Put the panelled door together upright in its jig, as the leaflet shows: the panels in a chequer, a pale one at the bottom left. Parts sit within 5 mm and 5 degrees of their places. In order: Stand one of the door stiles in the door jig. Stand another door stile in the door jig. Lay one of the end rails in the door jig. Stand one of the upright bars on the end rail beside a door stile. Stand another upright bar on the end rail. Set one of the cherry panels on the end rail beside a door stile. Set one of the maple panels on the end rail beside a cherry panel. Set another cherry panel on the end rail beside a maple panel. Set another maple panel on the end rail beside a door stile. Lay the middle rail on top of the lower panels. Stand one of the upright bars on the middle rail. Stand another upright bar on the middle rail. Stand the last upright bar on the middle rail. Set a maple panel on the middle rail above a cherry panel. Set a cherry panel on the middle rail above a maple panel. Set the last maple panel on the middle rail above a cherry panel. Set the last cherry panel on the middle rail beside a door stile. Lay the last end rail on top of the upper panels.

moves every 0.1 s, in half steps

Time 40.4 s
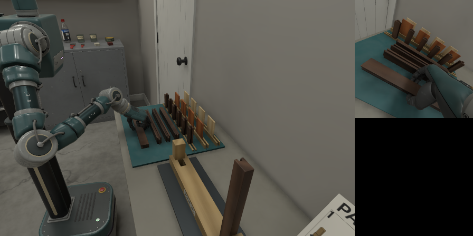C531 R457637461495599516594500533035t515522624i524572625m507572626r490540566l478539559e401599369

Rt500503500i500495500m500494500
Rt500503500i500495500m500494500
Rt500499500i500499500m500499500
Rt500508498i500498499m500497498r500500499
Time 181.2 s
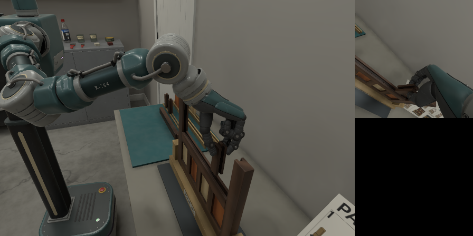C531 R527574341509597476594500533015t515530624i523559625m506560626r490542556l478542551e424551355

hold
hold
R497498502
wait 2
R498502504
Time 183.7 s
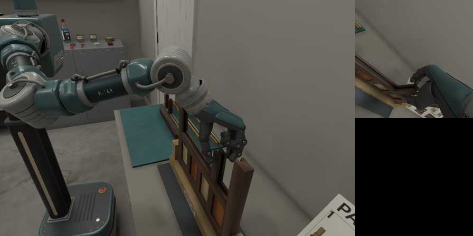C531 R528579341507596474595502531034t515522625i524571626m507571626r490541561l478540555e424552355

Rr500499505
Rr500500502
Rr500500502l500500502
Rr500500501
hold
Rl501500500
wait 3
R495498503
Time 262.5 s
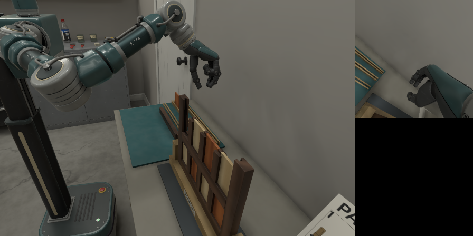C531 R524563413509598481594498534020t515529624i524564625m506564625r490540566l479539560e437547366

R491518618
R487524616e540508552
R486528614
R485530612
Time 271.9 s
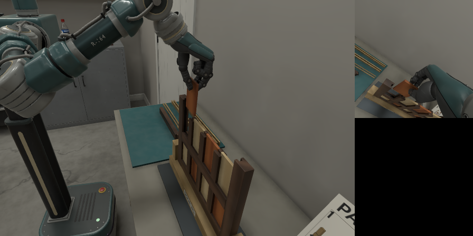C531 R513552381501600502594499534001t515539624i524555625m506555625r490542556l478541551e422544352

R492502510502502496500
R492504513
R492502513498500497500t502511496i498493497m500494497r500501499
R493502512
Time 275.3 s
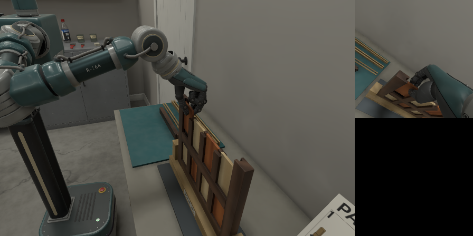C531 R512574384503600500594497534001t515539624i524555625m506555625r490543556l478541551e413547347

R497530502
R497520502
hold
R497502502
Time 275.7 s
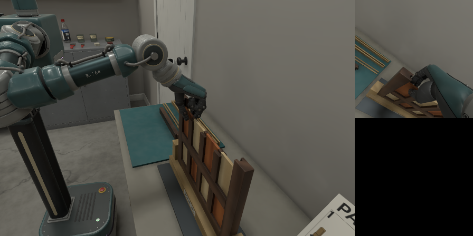C531 R512578384504600500594497535001t515539624i524555625m506555625r490543556l478541551e412547347

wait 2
Rt500506498i499497499m500497498
Rt501500500i500500501m500499500
Rt500499500i500501500m500501500
Rt500498500i500502500m500502500
Rt500498500i500502499m500503500
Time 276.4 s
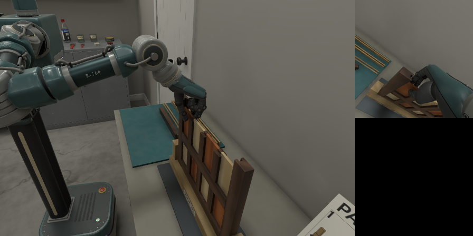C531 R511578384503600500594497535006t515536624i523557625m506557625r490543556l478541551e412547347

Rt500498500i500503500m500503500
Rt500494500i500506500m500506500r500500503l500499502
Rt500494500i500506500m500506500r500499503l501498505
Rr500498507l500499504
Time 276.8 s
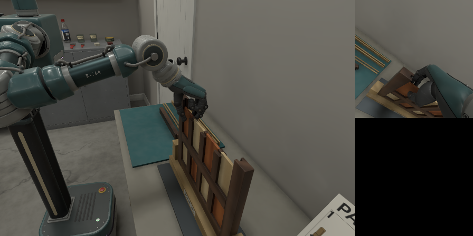C531 R511578384503600500594497535016t515531624i523562625m506562625r490542558l478540553e412547347

Rr500499504
Rl500500502
Rr500500502
hold
Rr500500502l501500502
Rr500500502
R498496501t500497500i500503500m500503500
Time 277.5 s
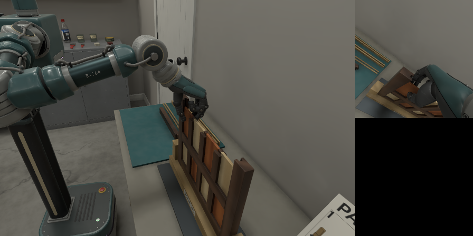C531 R511578384503600500594497535020t515529624i524564625m506564625r490541565l479540558e412547347

R498486501t500496500i500504500m500504500l500500501
R498472504r500499501l500499501
R496446508t500498500
R496422515
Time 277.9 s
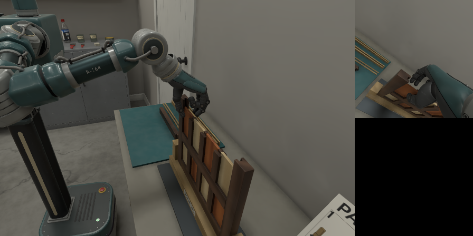C531 R512573384503600500594497535027t515526624i524568625m506568625r490540566l478539560e413546347

R495410535501500497500
R492418556502500496500
R485450581
R478484600502500499500
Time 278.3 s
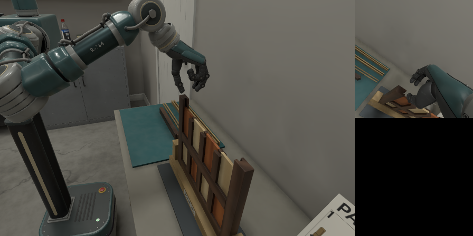C531 R511558391505600501594495535028t515525624i524568625m506568625r490540566l478539560e419546350

R474514607
R474528607502500499500e519510514
R473542606
R474550600
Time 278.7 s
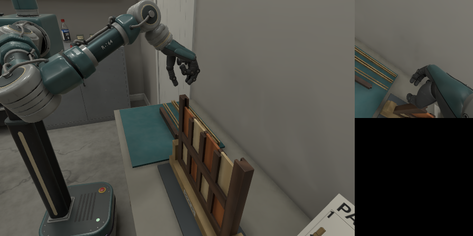C531 R505562415506600502594494534028t515525624i524568625m506568625r490540566l478539560e423548354

R476562596502500499500
R479570590
R477578583501500497500
R478580581
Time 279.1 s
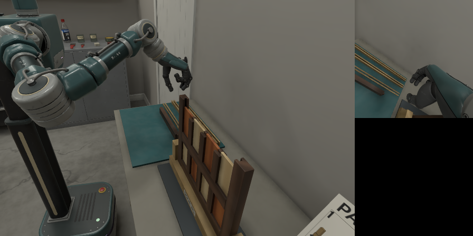C531 R501576432507600503594493534028t515525624i524568625m506568625r490540566l478539560e428555359

R478584578
R480584577502500499500
R480584577
R478584578501500497500e520546540
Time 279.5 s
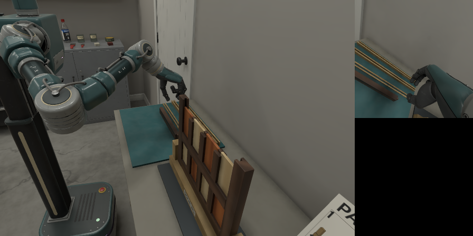C531 R497593448508600503594492534028t515525624i524568625m506568625r490540566l478539560e432564365

R481582578
R480582577501500497500
R480584577
R479584575
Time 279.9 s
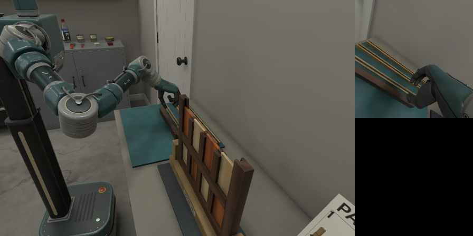C531 R494608461509600504594491534028t515525624i524568625m506568625r490540566l478539560e436575375

R482580563
R486574546502500499500
R491558526
R495540511
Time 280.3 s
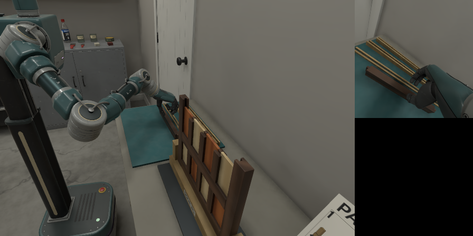C531 R491623473509600505593490534028t515525624i524568625m506568625r490540566l478539560e435584383

R497518502
hold
hold
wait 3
R500500500
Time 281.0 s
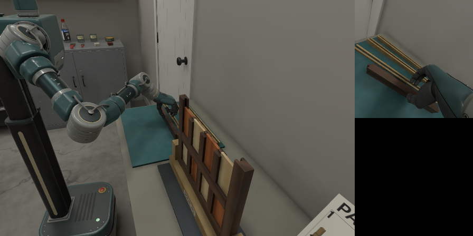C531 R491627473509599505594490534028t515525624i524568625m506568625r490540566l478539560e434585383

hold
hold
hold
R498506501
R499516503
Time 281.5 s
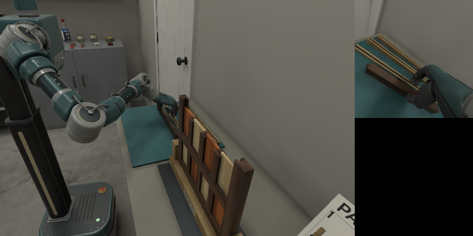C531 R491628473509599505594490534028t515525624i524568625m506568625r490540566l478539560e434585383

R498526504e497504502
R497530502e497504502
R498526501499502498500
R498520501
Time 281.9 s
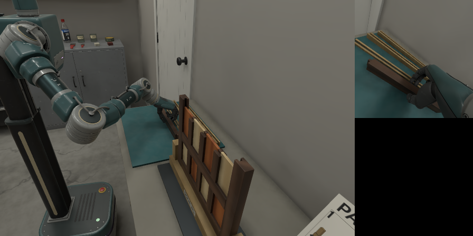C531 R491633473509599505594490533028t515525624i524568625m506568625r490540566l478539560e433586384

R498510501
hold
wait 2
Rt500503500i500499500m500498500
Rt500505500i500496500m500496500
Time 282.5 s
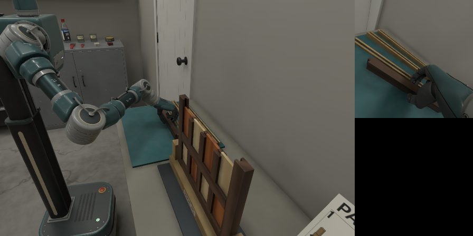C531 R491634473509599505594490533027t515526624i524568625m506568625r490540566l478539560e433587384

Rt500505500m500496500
Rt500505500i500496500m500496500
Rt500504500i500496500m500496500
Rt500499500i500496500m501500500
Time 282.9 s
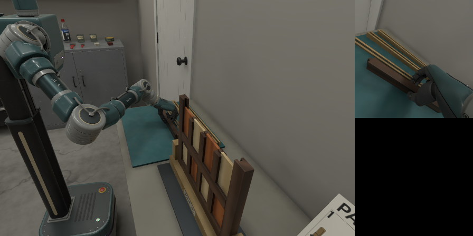C531 R491634473509599505594490533018t515531625i524563625m506563625r490540566l478539560e433587384

Rt500504499i500499500m500499500
Rt501512497i499497499m500496498r500501498l501501498
Rt502519494i499494498m499492497r500500497
Ri499492497r500500497l501500497
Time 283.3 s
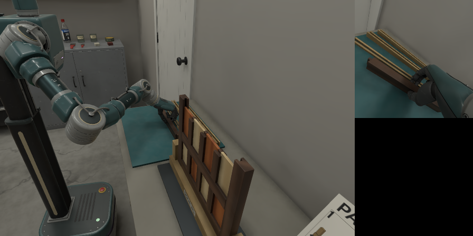C531 R491634473509599505594490533015t515533624i524563625m506563625r490540564l479540558e433587384

R498498501t502518494i499491497m500490496r500500497l501500497
R498486501r500500497
R498470501r500500497l500500498
R502444496r500500497l500500498
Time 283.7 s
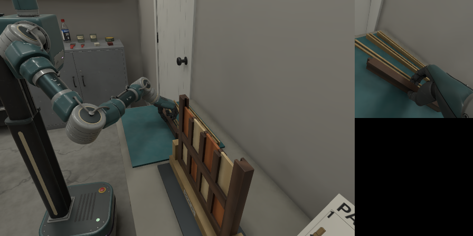C531 R491631473509599504594490533015t515533624i524563625m507563625r490540560l479539555e434586384

R507426486
R519416460r500501497l500501498
R528418438
R535416423498500501500e498436443
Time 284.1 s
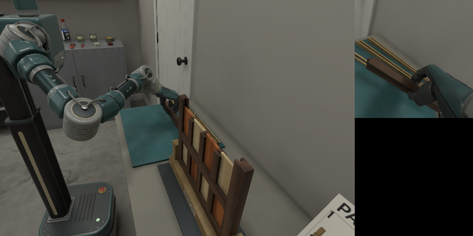C531 R496615464510599504594490533015t515533624i524563625m507563625r490541557l479540552e435579378

R536416422r500501499l500501499
R536416422
R535416420498500501500
R537416419r499501499l500501499
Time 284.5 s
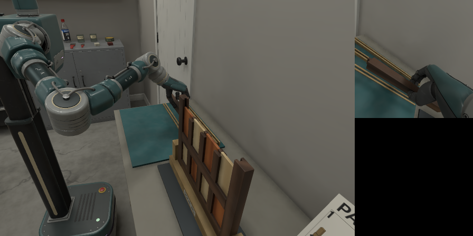C531 R503599447509600503594491534015t515533624i524563625m507563625r490542557l478541552e433567368

R537416419
R535416420498500501500
R535416420
R534418419
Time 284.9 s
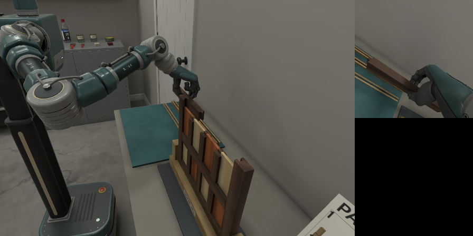C531 R511585433508600502594492534015t515533624i524563625m507563625r490542556l478542551e431558362

R532420415
R528422413
R524426411498500501500
R520430404e489466483
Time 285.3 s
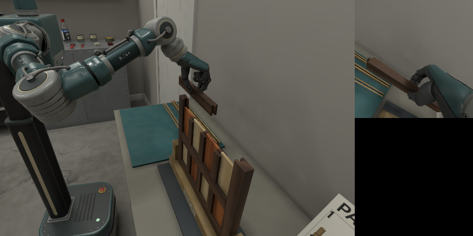C531 R518568413508600502594492534015t515533624i524563625m507563625r490542556l478542551e429551358

R517434401
R513442394
R507450393
R501462388
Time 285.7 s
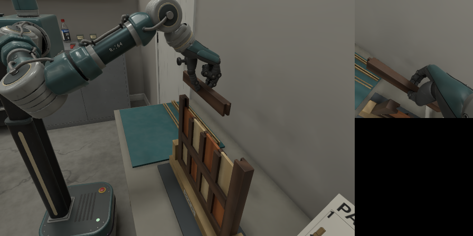C531 R521557391507600501594493534015t515533624i524563625m507563625r490542556l478542551e426546355

R497470386
R496476384497500499500
R494480385
R493490398498500501500
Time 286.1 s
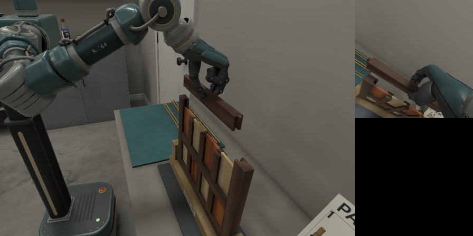C531 R521553368508600501594493534015t515533624i524563625m507563625r490542556l478542551e423543353

R493500415
R496512452
R496520481
R497518499
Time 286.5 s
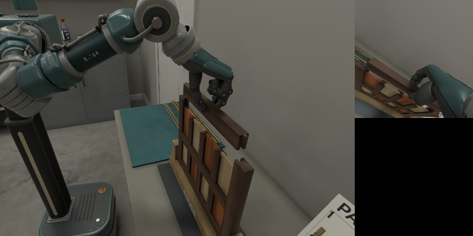C531 R521556358507600500594493534015t515533624i524563625m507563625r490542556l478542551e421543352

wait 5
R497496502
hold
hold
hold
R497504502499502498500e492496496
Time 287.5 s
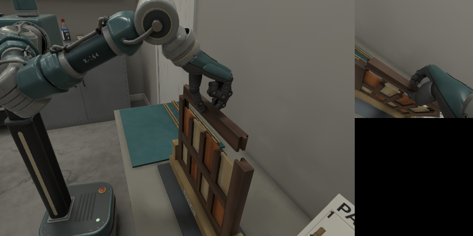C531 R521557358507600500594493534015t515533624i524563625m507563625r490542556l478542551e421543352

R497512502
R494518502499502498500
R495520503
R497518502502500499500
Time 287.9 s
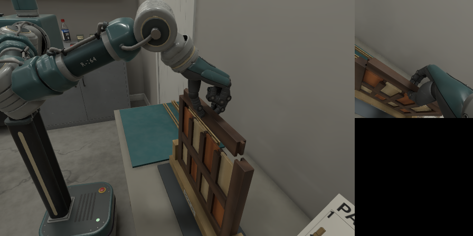C531 R521560358508600500594493533015t515533624i524563625m507563625r490542556l478542551e419543350

R497518502
R497516502503500501500
R497512502
R498506501
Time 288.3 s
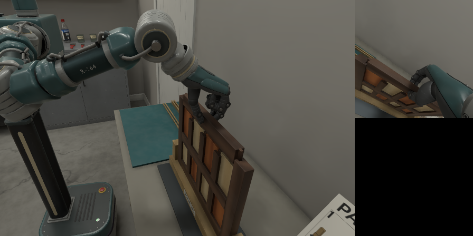C531 R521564358507600501594493533015t515533624i524563625m507563625r490542556l478542551e418544350

R497500502
hold
hold
hold
R497502502
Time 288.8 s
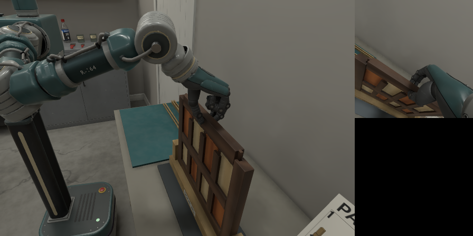C531 R521564358507600501594493533015t515533624i524563625m507563625r490542556l478542551e418544349

R497508502
R497516502
R497518502
R497516502502500499500
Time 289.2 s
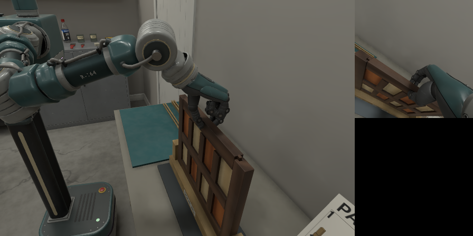C531 R521568358507600501594492533015t515533624i524563625m507563625r490542556l478542551e417545349

R497512502
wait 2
R498502501t502514496i499493498m499493498r500501500
Rt501505499i500498500m500498500r500501500
Rt500499500i500501500m500501500r500499500
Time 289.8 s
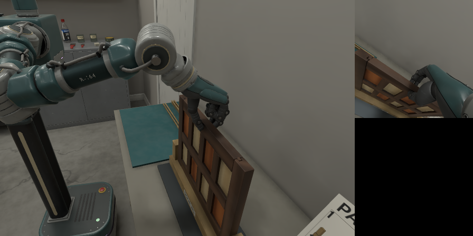C531 R521569358508600502594492533016t515532624i524563625m507563625r490543556l478542551e416546349

Rt500499500i500501500r500499500
Rt500498500i500502500m500502500
Rt500498500i500502500m500502500
Rt500494500i500506500m500505500r500500501l500499501
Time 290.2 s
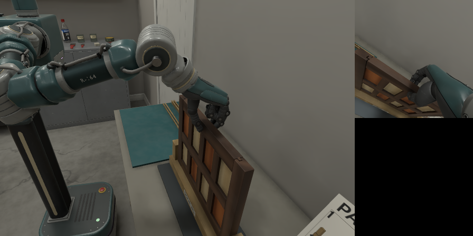C531 R521569358508600502594492533020t515530625i524565625m507565625r490542556l478542551e416546349

Rt500493500m500505500r500498503
Rr500499506l501498505
Rm499502500r500499504l501499503
Rr500500503l501499506
